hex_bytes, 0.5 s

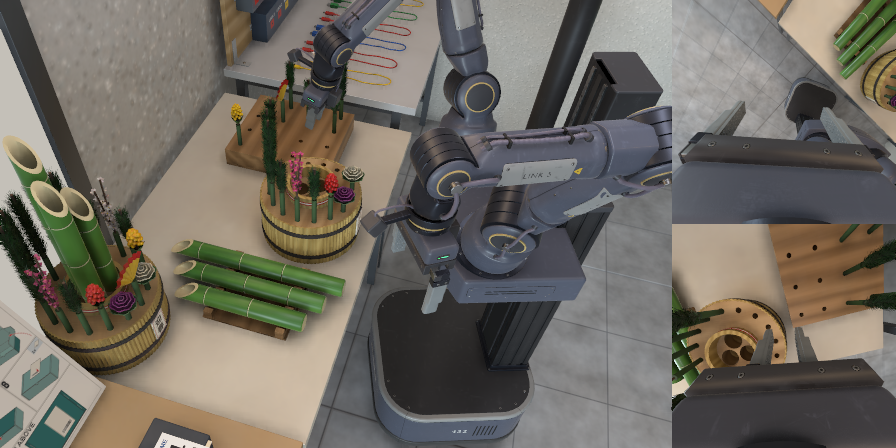R -25 897 1153, -19 97 12, 45 -2 90, 30. L 141 709 541, -3 100 -1, -31 0 95, 110. Base. Camera 1142, 2 74 67, 100 -3 0

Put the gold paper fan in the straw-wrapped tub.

D1EA3096962684EFE0B95803803800800800800000800800800
